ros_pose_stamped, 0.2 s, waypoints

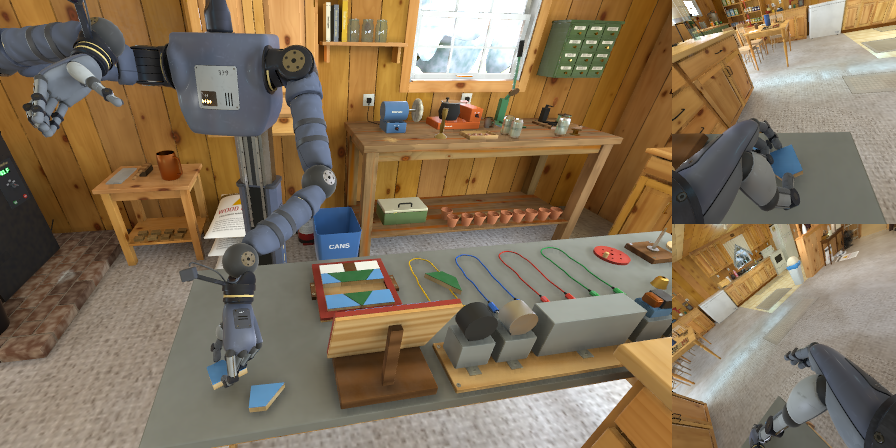R 531 -56 1310, 53 67 -52, 71 -69 -17, 96, tips 15 -12 123, 21 106 124, 4 106 125, -13 107 122, -28 104 102. L 686 191 853, 28 -34 -90, -77 -64 0, 24, tips 17 -20 107, 16 -74 108, 6 -44 65, -10 -40 58, -21 -40 53. Base. Camera 1040 457 1428, -85 -10 -51, -13 99 2
right_pose: {position: {x: 0.5310, y: -0.0562, z: 1.3102}, orientation: {x: -0.817, y: -0.301, z: -0.419, w: 0.258}}
right_gripper: {position: 0.0960}
right_thumb: {thumb_x: 0.0149, thumb_y: -0.0121, thumb_z: 0.1231}
right_index: {index_x: 0.0211, index_y: 0.1056, index_z: 0.1242}
right_middle: {middle_x: 0.0039, middle_y: 0.1063, middle_z: 0.1253}
right_ring: {ring_x: -0.0125, ring_y: 0.1067, ring_z: 0.1216}
right_little: {little_x: -0.0282, little_y: 0.1043, little_z: 0.1022}
left_pose: {position: {x: 0.6859, y: 0.1907, z: 0.8534}, orientation: {x: 0.883, y: -0.413, z: 0.204, w: 0.095}}
left_gripper: {position: 0.0240}
left_thumb: {thumb_x: 0.0167, thumb_y: -0.0200, thumb_z: 0.1069}
left_index: {index_x: 0.0164, index_y: -0.0739, index_z: 0.1079}
left_middle: {middle_x: 0.0063, middle_y: -0.0439, middle_z: 0.0655}
left_ring: {ring_x: -0.0099, ring_y: -0.0405, ring_z: 0.0582}
left_little: {little_x: -0.0211, little_y: -0.0400, little_z: 0.0531}
base: {forward: 0.0000, left: 0.0000, turn_left: 0.000}

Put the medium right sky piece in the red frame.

right_pose: {position: {x: 0.5294, y: -0.0552, z: 1.3109}, orientation: {x: -0.817, y: -0.301, z: -0.419, w: 0.257}}
right_thumb: {thumb_x: 0.0149, thumb_y: -0.0120, thumb_z: 0.1231}
left_pose: {position: {x: 0.6297, y: 0.2245, z: 0.8565}, orientation: {x: 0.866, y: -0.445, z: 0.201, w: 0.102}}
left_gripper: {position: 0.0093}
left_thumb: {thumb_x: 0.0168, thumb_y: -0.0299, thumb_z: 0.1036}
left_index: {index_x: 0.0176, index_y: -0.0644, index_z: 0.1049}
left_middle: {middle_x: 0.0063, middle_y: -0.0439, middle_z: 0.0644}
left_ring: {ring_x: -0.0100, ring_y: -0.0406, ring_z: 0.0580}
left_little: {little_x: -0.0209, little_y: -0.0403, little_z: 0.0524}
base: {forward: 0.0002, left: 0.0000, turn_left: 0.000}
